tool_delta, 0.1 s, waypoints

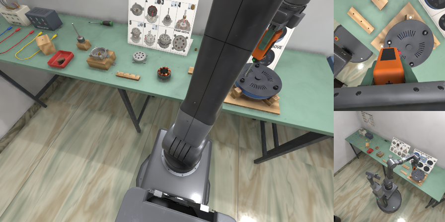R 369 325 487, 0 100 -1, 82 0 57, 42. Base. Camera 1432, 0 86 52, 100 0 0

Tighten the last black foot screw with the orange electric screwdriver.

R500500513500500500490 B500499500
